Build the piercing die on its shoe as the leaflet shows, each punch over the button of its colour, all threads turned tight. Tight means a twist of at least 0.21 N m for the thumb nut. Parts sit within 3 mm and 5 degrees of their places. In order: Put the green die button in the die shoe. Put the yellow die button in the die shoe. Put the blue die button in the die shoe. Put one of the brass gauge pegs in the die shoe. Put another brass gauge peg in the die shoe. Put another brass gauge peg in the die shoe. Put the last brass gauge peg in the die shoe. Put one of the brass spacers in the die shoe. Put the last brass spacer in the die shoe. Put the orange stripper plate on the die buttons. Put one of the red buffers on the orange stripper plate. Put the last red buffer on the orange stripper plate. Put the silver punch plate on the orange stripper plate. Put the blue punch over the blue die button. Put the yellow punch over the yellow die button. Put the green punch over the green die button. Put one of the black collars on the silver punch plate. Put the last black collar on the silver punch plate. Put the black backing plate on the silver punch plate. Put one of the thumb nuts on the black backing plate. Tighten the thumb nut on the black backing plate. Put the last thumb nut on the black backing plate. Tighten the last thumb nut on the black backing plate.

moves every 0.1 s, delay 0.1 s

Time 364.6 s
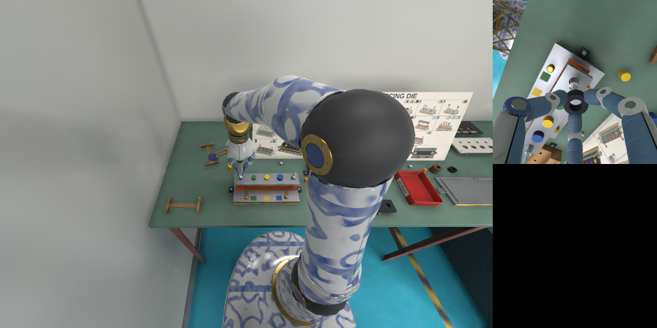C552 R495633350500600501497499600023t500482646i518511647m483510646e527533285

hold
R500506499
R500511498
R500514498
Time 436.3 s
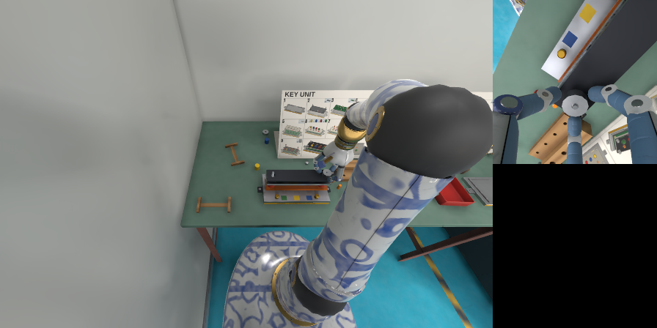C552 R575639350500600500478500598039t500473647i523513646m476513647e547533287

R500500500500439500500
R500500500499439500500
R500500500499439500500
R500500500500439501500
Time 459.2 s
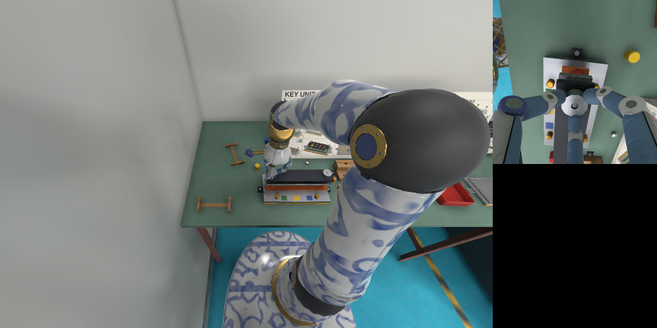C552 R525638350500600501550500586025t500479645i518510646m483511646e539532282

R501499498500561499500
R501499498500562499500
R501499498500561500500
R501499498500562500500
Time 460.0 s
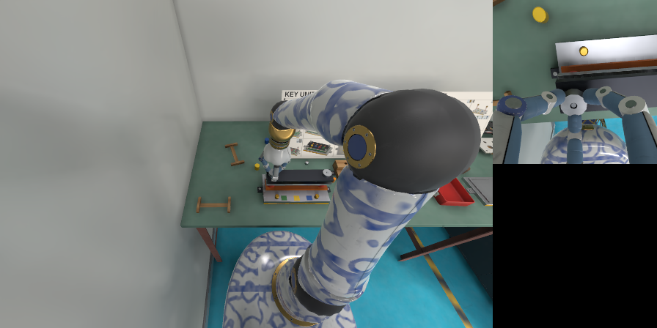C552 R525638350500600500576500435025t500478645i518509646m482510646e537532282

R499499499500527500500t500499500i501500500m500501500
R499499499500504500500i502500500m500501500
R500500499500484500500t500499500i501501500m499501500
R500500500500464500500t500498500i501502500m498501500
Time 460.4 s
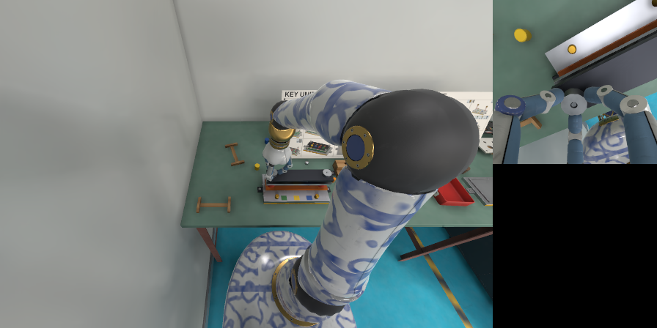C552 R525638350500600500555500417029t500477646i520510646m482511646e537532282

R500500500500449500500i501501500m498501500
R500500500500442500500t500499499
R500500500500440500500t500499500i502502500m497501500
R500500500499440500500i502502500m497501500e506500501
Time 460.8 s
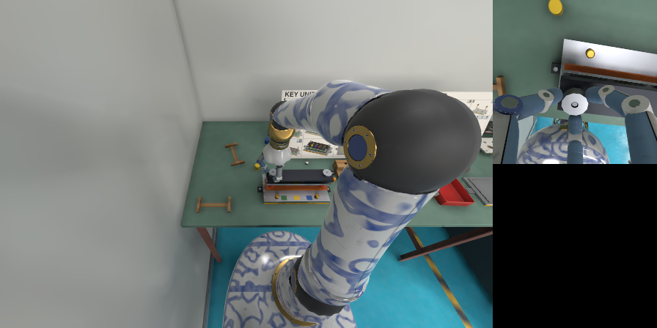C552 R525638350500600500597500474033t500475645i521511646m480512646e537532282

R500500500499441500500
R501499500499440500500t500499500
R500499500500440501500t500499500m499501500
R500500500500441501500t500499501
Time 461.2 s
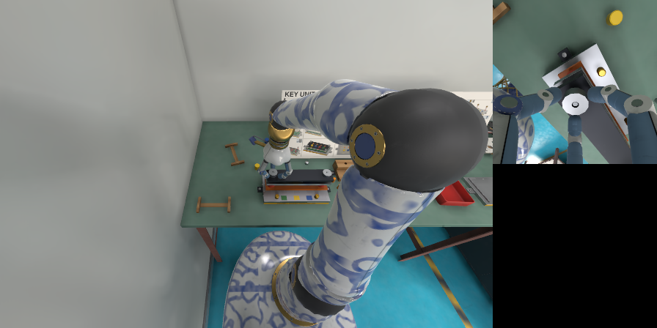C552 R525638350501600500583500556037t500473646i523513646m477513646e539532283

R500500500499441500500i501501501
R500500500499440500500
R500500500500440500500
R500500500500441501500
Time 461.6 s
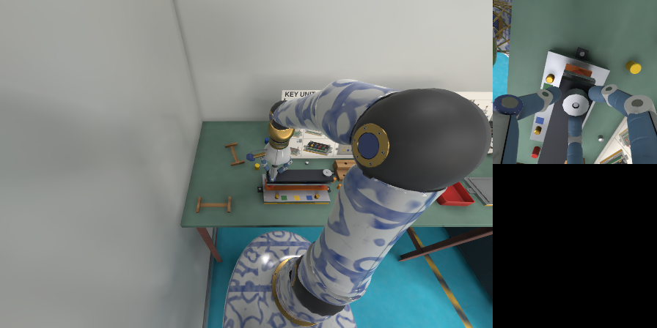C552 R525638350500600500512500599039t500473647i524514647m477514646e540532283

R500499500499440500500
R500500500499441500500
R500500500500440500500
R501500500500440500500
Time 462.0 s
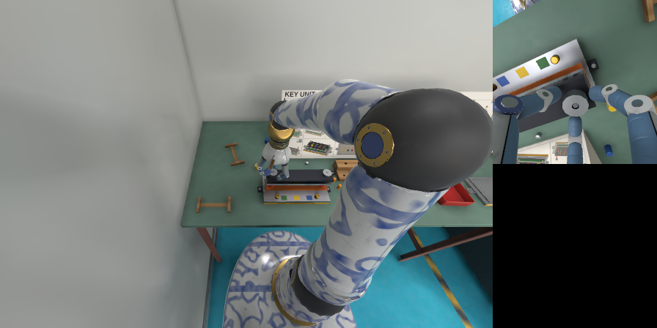C552 R525638350500600500433500574039t500473647i524514647m477514646e541532283

R500499500500440500500
R500500500499441500500
R500500500499440500500e507501502
R500500500499440501500
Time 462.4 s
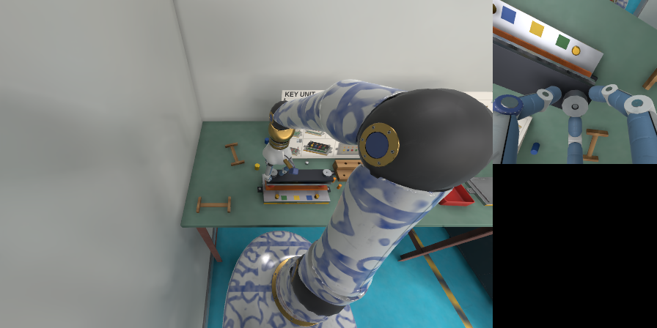C552 R525638350500600500400500497039t500473647i524514647m477514646e542532283

R501499500500441501500
R500500500500440500500
R500500500500441500500
R500500500499441500500
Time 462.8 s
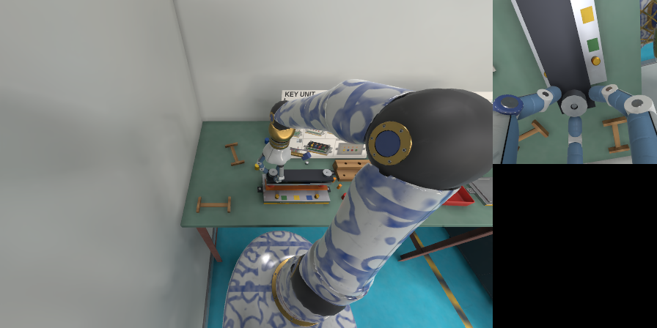C552 R525638350500600500437500422039t500473647i524514647m476514646e544532283

R500500500500442500500t500503500i497498500m502499501
R500500500500452500500t500505500i495497500m507496501
R500500500500465500500t500505500i495497500m504497500
R500499500500481500500t500505500i495497500m505496500
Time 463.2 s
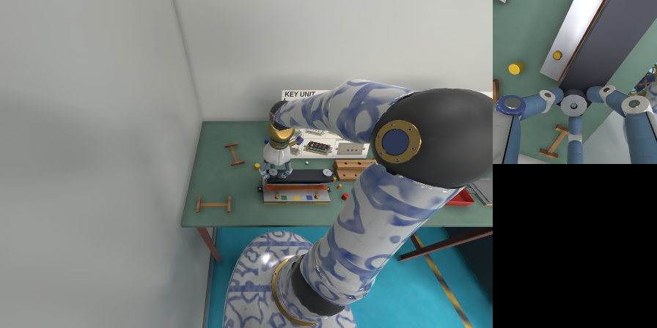C552 R525638350500600500506500400032t500476647i521512647m480512647e546532284

Rt500503499i496498498m505497498
Rt500506497i493496496m510495495
Rt500510495i489494494m514494493
R501500500500502500500
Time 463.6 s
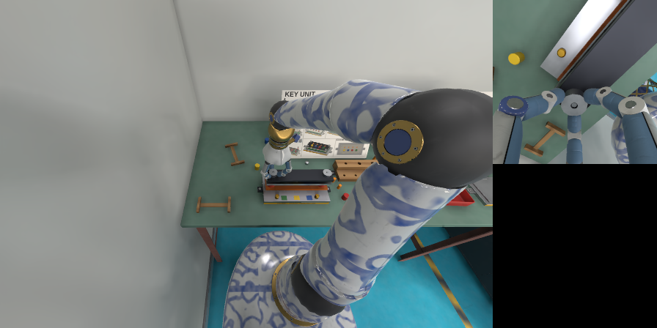C552 R525638350500600500517500401027t500478647i518510646m481510647e547533284

R501499500500514500500
R501499499500528500500m513494494
R501499499500544500500t500510496i488493494m515493493
R501499499500555500500t500512495i486493493m516492492
